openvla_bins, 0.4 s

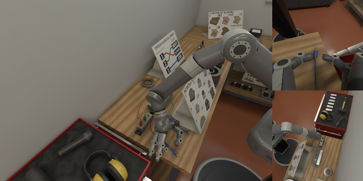R 190 293 777, 33 94 3, -84 31 -44, 26, tips 0 -26 158, 30 123 159, 0 24 160, -30 125 157. Camera 783, -4 -75 -66

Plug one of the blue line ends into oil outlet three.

133 142 133 127 125 127 44 128 128 128 128 128 128 128 128 128 128 128 128
